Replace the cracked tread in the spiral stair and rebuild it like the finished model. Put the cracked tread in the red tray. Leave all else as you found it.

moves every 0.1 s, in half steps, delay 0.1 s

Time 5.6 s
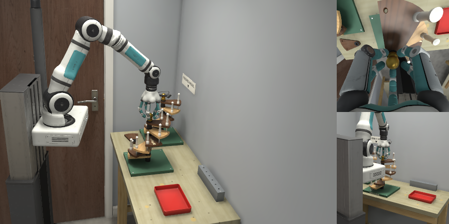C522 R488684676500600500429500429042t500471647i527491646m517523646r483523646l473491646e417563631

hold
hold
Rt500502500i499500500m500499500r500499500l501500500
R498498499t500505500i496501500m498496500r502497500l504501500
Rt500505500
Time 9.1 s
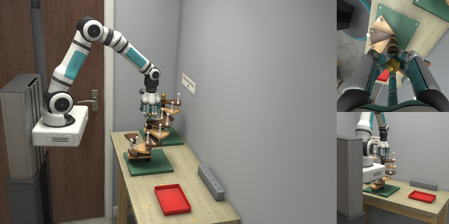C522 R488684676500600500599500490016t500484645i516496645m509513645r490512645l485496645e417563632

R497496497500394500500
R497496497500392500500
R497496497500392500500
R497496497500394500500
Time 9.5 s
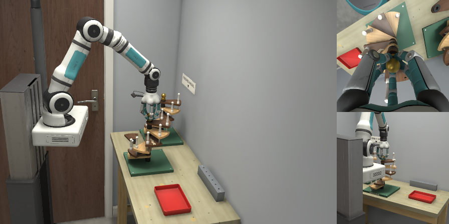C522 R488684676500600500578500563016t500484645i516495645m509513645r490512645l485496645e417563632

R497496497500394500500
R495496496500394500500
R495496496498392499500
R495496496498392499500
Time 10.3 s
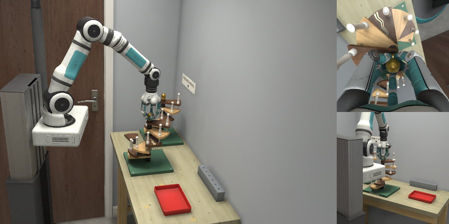C522 R488684676500600500438500579015t500484645i516495645m509513645r490512645l485496645e417563632

R497496497500394500500
R495496496500394500500
R497496497501394498500
R497496497501392498500
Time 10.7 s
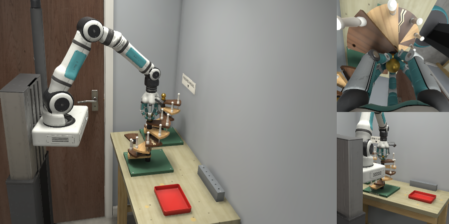C522 R488684676500600500401500513015t500484645i516495645m509513645r490512645l485496645e417563632

R497496497500402500500
R497496497500440500500
hold
hold
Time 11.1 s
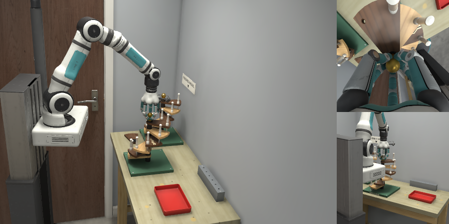C522 R488684676500600500405500468015t500484645i516495645m509513645r490512645l485496645e417563632

Rt500526482i465510471m480469470r523472470l535510469
Rt500513493i481505489m489483488r513485488l519505488
R497496497500502500500t500499500i499500500m500499500r500499500l501500500
R497496497500504500500i501500500m501500500r500501500l499500500
R497498497500504500500m500500499
R497498497500508500500t500501499i500500499m500500499r500500499l500500499
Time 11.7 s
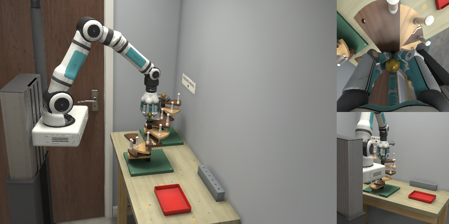C522 R488684676500600500405500469020t500481646i518494646m511514646r489514646l483495647e417563632

R497498497500516500500t500500499i501500499m500501499r500501499l500500499
R497498497500534500500t500496499i505499499m503505499r497505499l495498499
R499498497500556500500t500490500i510498500m506509500r494510500l490496500
R499498497501580498500t500488500i510497501m507509501r493510501l487495500
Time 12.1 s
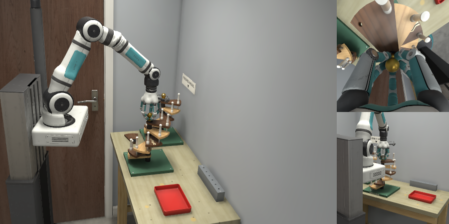C522 R488684676500600500400500494030t500476646i522493645m513518645r486518645l478493645e417563632

R499498497501598498500t500493501l492497501
R498498499500604500500r498503501l497499501
R498498499502604501500
R499498497502604501500
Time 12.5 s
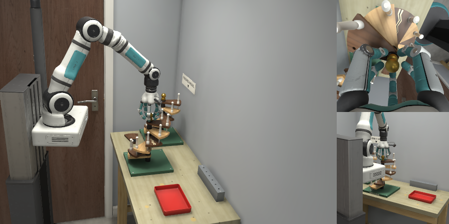C522 R488684676500600500417500556045t500469647i529491646m518524646r482525646l470491646e417563632

R497498497500606500500
R497496497500606500500
R498498499500606500500
R499498497500606500500
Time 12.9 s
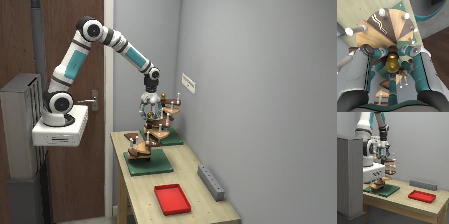C522 R488684676500600500480500598045t500469647i529491646m518524646r482525646l471491647e417563632

R499498497500604500500
R497498497500604500500
R497498497500606500500
R498498499502606501500
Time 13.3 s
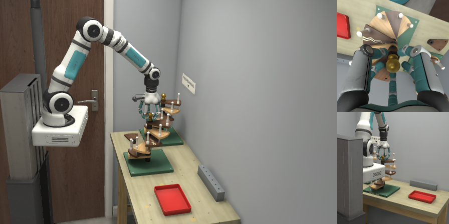C522 R488684676500600500555500584045t500469647i529491646m518524646r482525646l471491647e417563632

R498498499502604501500
R499498497500604500500
R497498497500606500500t500501500m499500500r501499500l501500500
R497498497500606500500t500505500i496501500m497497500r503496500l505501500
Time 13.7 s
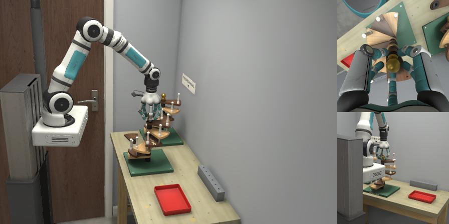C522 R488684676500600500598500521045t500469647i529491646m518524646r482525646l471491647e417563632

R497498497500606500500
R499498497500604500500t500505500i496501500m498496500r503496500l505502500
R499498497501604498500t500503500i496501500m498496500r502497500l504501500
R499498497501606498500t500505498i493502497m496494497r505494497l508503497
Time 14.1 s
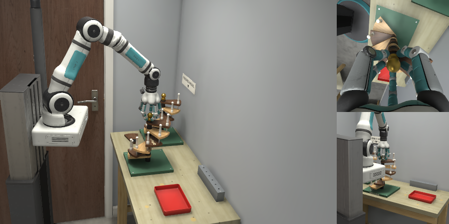C522 R488684676500600500584500446035t500475647i525492646m515521646r485521647l476492647e417563632

R496496498500606500500t500501500i500500501m499500500r500499500l501500500
R498496499502604501500t500501500i499500500m499500500r501499500l501501500
R499498497502604501500t500507497i491503496m494492496r506492496l509503496
R497498497500606500500t500499501i500500501m500500501r500501501l499500501
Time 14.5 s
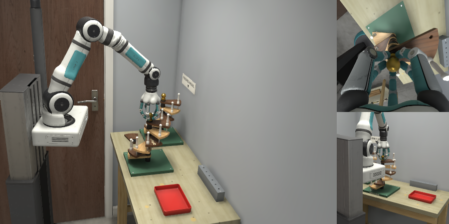C522 R488684676500600500522500403029t500478646i522493646m513519646r487518646l479493646e417563631

R497498497500606500500t500497501
R498498499500606500500t500496502m503504503r496505502l495498502
R499498497500592500500t500502501i499501501m500499501r500499501l502500501
R499498497500564500500t500505500i495502500m497496500r502496500l505501500
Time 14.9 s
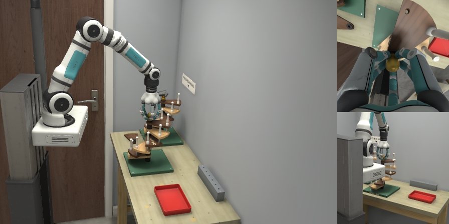C522 R488684676500600500448500415030t500476647i522493647m513519647r487519647l478493647e417563632

R497498497500534500500t500506500i494502500m497495500
Rt500506500i494502500m497495500r503495500
R497498497500498500500t500501500i494502500m498497500r503496500l501500500
R497498497500490500500t500500499i499500499m499500499r503496500l501500499
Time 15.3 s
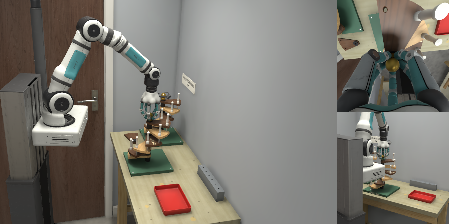C522 R488684676500600500431500428021t500481648i517495648m511515648r489514647l481494648e417563631

R497500497500470500500t500513493i484505490m490487491r509488491l516505491
R496500498500434500500t500525485i470510477m482475478r518477478l531511478
R498498499501408498500t500533477i460513464m476467466r524469465l539514466
R496498498501396498500i461511465m477468467
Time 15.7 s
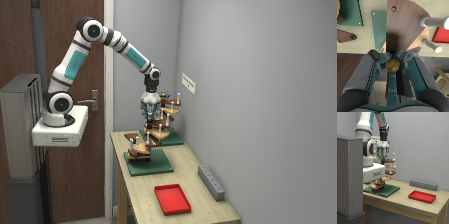C522 R488684676500600500458500409016t500483647i516496646m509513646r490512646l484495646e417563632

R497498497500394500500t500530478l537512468
R497498497500394500500
R497498497500396500500i461509466r524470466
R497496497500396500500
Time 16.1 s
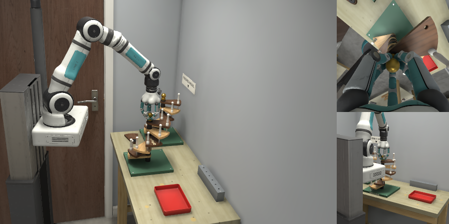C522 R488684676500600500534500406015t500484646i515497646m509513646r490512646l485495646e417563632

R497496497500394500500
R497498497500394500500
R495498496500394500500
R497498497500394500500
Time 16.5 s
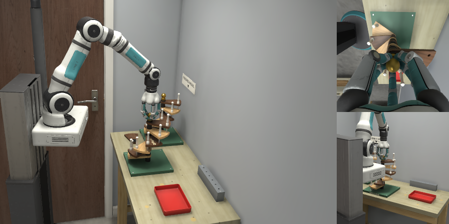C522 R488684676500600500590500457015t500484646i515497646m509513646r490512646l485495646e417563632

R497498497500394500500
R497498497500394500500
R497498497500396500500i460508466m478467467r525470465
R497498497500396500500
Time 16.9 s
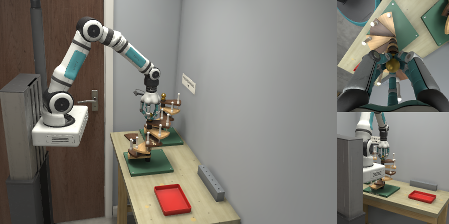C522 R488684676500600500594500533015t500484646i515497646m509513646r490512646l485495646e417563632

R497498497500394500500
R497498497500394500500
R497498497500394500500
R497498497498394499500
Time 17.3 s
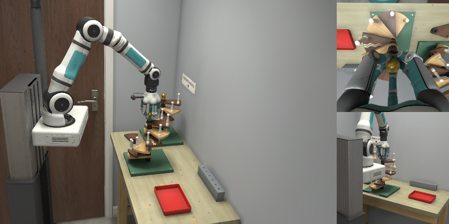C522 R488684676500600500544500590015t500484646i515497646m509513646r491512646l484495646e417563631

R497498497498394499500
R497498497500396500500
R497498497500396500500
R497498497500394500500i460507465
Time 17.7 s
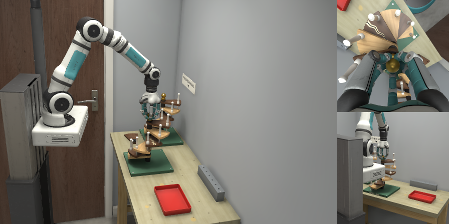C522 R488684676500600500469500595015t500484646i515497646m509513646r491512646l484495646e417563632

R497498497500394500500
R497498497500394500500
R497498497501394498500
R497498497501394498500
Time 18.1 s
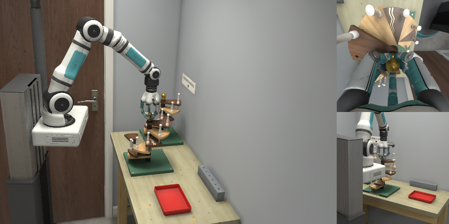C522 R488684676500600500407500536015t500484646i515496646m509512646r491512646l484495646e417563631

R497496497500396500500
R497496497500398500500
R497498497500430500500
R497498497501470498500
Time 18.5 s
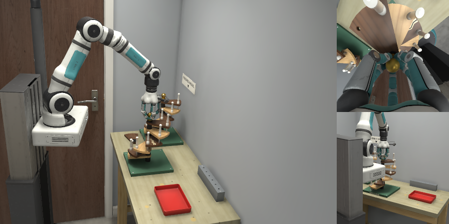C522 R488684676500600500404500473015t500484646i515496646m509512646r491512646l484495646e417563632

hold
R497498497500500500500
Ri460506466m478468468r525470464l537512469
Rt500526482i464506471m480472474r523473471l533510475
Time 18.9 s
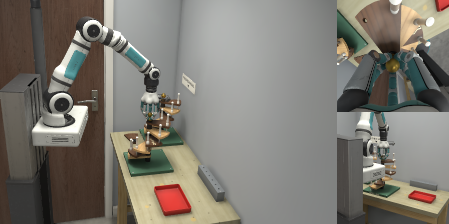C522 R488684676500600500406500466015t500484646i515496646m509512646r491512646l484495646e417563632

Rt500512494i483502491m491487491r511487490l515505492
R497498497500504500500t500499500i500501500m499500500r500500501l501500500
Ri501500500m500501500r500501500l499500500
R497498497500504500500t500500499r500500499
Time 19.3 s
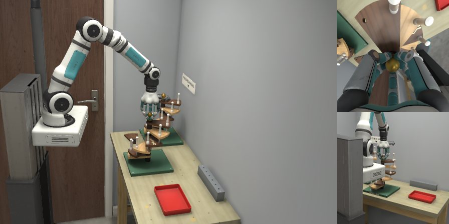C522 R488684676500600500405500468019t500481647i517495647m511514647r490514647l483494647e417563631

R499500497500508500500t500500499i500500499m500500499r500500499l500500499
R499500497500514500500t500499499i501500499m501501499r499501499l499500499
R497498497500532500500t500495499i506498499m503505499r497505499l495498499
R497498497500554500500t500491500i510496500m506509500r494509500l490496500
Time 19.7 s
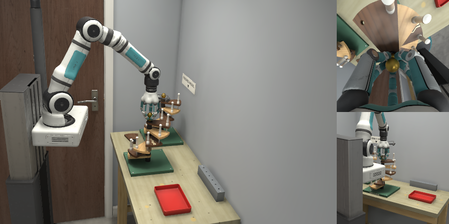C522 R488684676500600500402500480024t500479646i519495646m512515646r488515646l480494646e417563632

R499498497500576500500t500490500i511496500m507510501r493510500l487495500
R498498499501594498500m504507501r495507501l493497501
R498498499501604498500i503499501
R499498497500606500500
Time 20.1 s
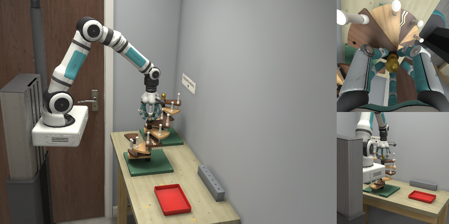C522 R488684676500600500415500552045t500469646i529491647m518525646r482525647l470490646e417563631

R499498497502606501500l501501500
R499498497502606501500
R497496497500606500500
R498496499500608500500
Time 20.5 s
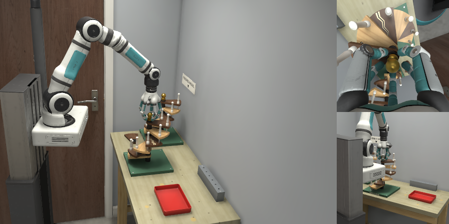C522 R488684676500600500467500595045t500469646i529491647m518525647r482525647l471491646e417563631

R498498499500608500500
R499498497500606500500
R497498497500606500500
R497498497500606500500
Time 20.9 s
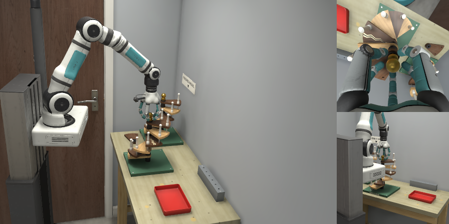C522 R488684676500600500545500589045t500469646i529491647m518525647r482525647l471491646e417563631

R497498497500606500500
R499498497502606501500
R498498499502606501500
R498498499500606500500
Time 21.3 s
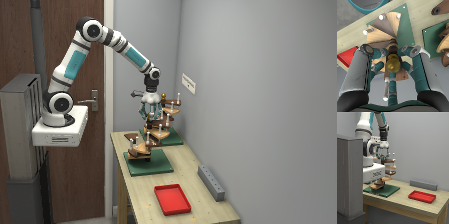C522 R488684676500600500595500532045t500469646i529491647m518525647r482525647l471491646e417563631

R497498497500606500500t500501500i497501499m499499500r501499500l501500500
R497498497500608500500t500504500i494502499m498496500r503496500l504501500
R497498497500608500500
R498498499500606500500t500504500i496501500m497496500r503496500l504501500
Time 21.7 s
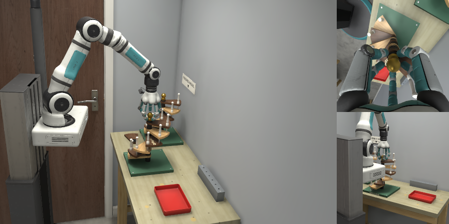C522 R488684676500600500589500454039t500472646i524493646m516522647r484522647l474492646e417563631

R499498497501606498500t500504500m498497500r502497500l504501500
R499498497501606498500t500505498i492502497m495493497r505493497l508503497
R497498497500606500500t500500501i499500500m500499500r501499500l501500500
R496498498500606500500t500501500i499500499m499499499r501499499l501500499
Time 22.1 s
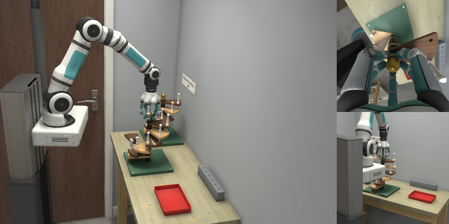C522 R488684676500600500531500405028t500476646i520494645m513517645r487517645l480493645e417563631

R499498497500606500500t500508496i489504494m493490494r507490494l511504494
R499498497500606500500t500517491i479507487m487482487r513482487l521507488
R497498497502608501500t500513493i482506489m489485489r511485489l517506490
R496496498501592498500t500518489i473510480m484479481r516478481l526508481
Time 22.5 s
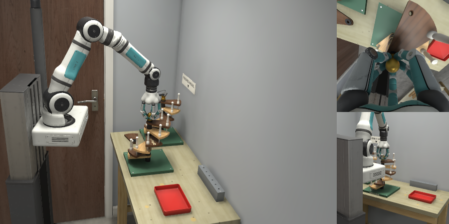C522 R488684676500600500454500411018t500482643i516494643m510513643r490513643l484495643e417563632

R497494497501562498500t500522485i467511473m480474474r519473474l532509474
R499494497500532500500m480475475
Rl531510475
R499494497500496500500m481475476r520474475
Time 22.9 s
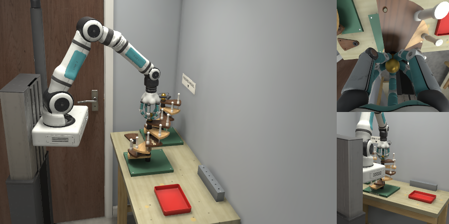C522 R488684676500600500430500429016t500483643i516494643m509512643r490512643l484495643e417563632

R499494497500490500500
R499494497500466500500
R498494499500430500500
R496494498500406500500
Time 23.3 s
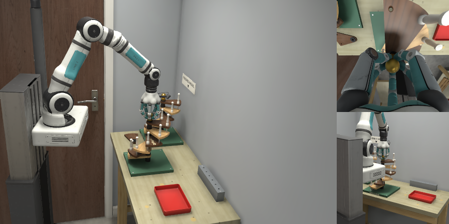C522 R488684676500600499452499412016t500483643i516495643m509512643r490512643l484494643e417563632

R496494498502396501500
R496494498502394501500
R496494498500394500500
R496494498500396500500
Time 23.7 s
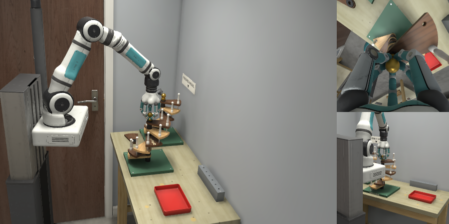C522 R488684676500600499536499407016t500483643i516495643m509513643r490512643l484495643e417563632

R496494498500396500500
R496494498500394500500
R494494498500394500500
R494494498500394500500m482474475r521475474l531511474
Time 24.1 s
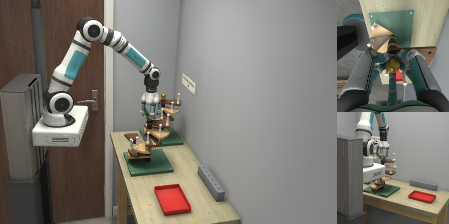C522 R488684676501600500587499450016t500483643i516495643m509513643r490513643l484495643e417563632

R495494496500394500500
R495494496499394502500
R495494496499396502500
R495494496500396500500
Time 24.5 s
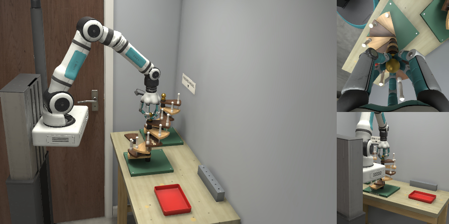C522 R488684676500600500594500534016t500483643i516495643m509513643r490513643l484495643e417563631

R495494496500394500500
R495494496500394500500
R495494496498394499500
R495494496498394499500
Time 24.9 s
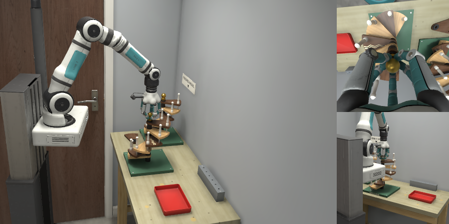C522 R488684676500600500551499586016t500483643i516495643m509513643r490513643l484495643e417563631

R495494496498394499500
R495494496500396500500
R496494494500396500500
R496494494498394499500
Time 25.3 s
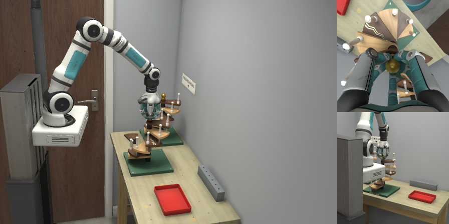C522 R488684676500600501476499597016t500483643i516495643m509513643r490513643l484495643e417563631

R498494495498394499500
R498494495500394500500
R498494495500394500500
R498494495501396498500
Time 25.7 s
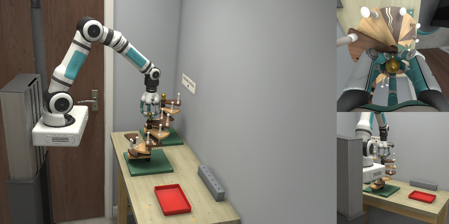C522 R488684676499600500414499552016t500483643i516495643m509513643r490513643l484495643e417563632

R498494495501396498500
R497494497501394498500t500520486r522475473l531512473
R497494497499398497500
R497494497500434500500
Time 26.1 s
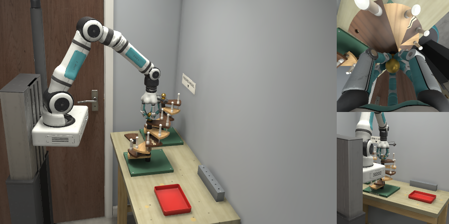C522 R488684676500600500404500472016t500483643i516495643m509512643r490513643l484495643e417563631

R497494497500474500500
hold
hold
Rt500512493i480506487m489484487r513485487l519507487
R499494497500504500500t500501499i498501499m499498499r501498499l502501499
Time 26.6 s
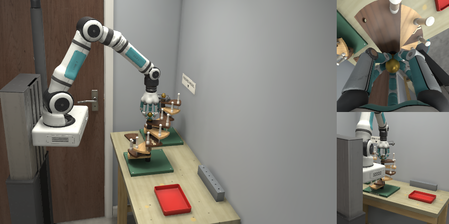C522 R488684676500600500406500467016t500483643i516495643m509512643r490513643l484495643e417563632

Rt500499500i501500500m500501500r499500500l499500500
R499494497503504499500r499500500
R497496497503508499500t500500499m500500499r500500499
R497496497500516500500t500500499i500500499m500500499r500500499l500500499
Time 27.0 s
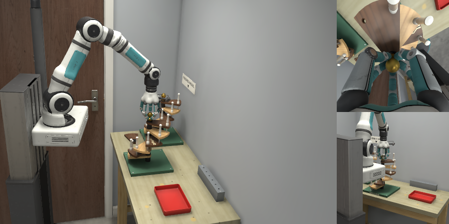C522 R488684676500600500405500470021t500480644i518494644m511514644r489515644l482494644e417563631

R499496497500536500500t500497499i504499499m502503499r498503499l497499499
R499496497500558500500t500492501i509497501m506508501r495508501l492497501
R497496497500580500500t500490503i510497503m507511503r493510503l490496503
R496498498500596500500t500494503m505508503r495507503
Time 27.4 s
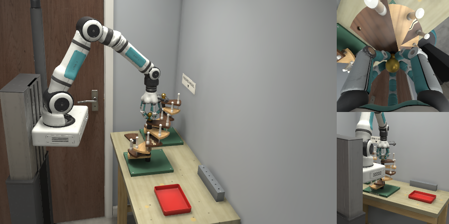C522 R488683676500600500400500502033t500474644i523492644m514519644r486519644l477493644e417563631

R498498499500604500500m502503502r498503502l496499502
R499498497500606500500t500499501
R497498497500608500500
R497498497502608501500
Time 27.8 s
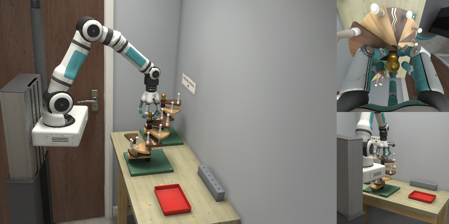C522 R488683676500600500429500571044t500470647i528491646m518524646r482524646l471491647e417563631

R499498497502606501500
R499498497500606500500
R496498498500606500500
R496498498500606500500
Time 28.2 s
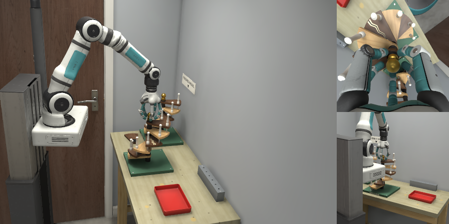C522 R488683676500600500501500600044t500470647i529491646m518524646r482524647l471491647e417563631

R499498497500606500500
R499498497500606500500
R499498497500606500500
R497498497502606501500
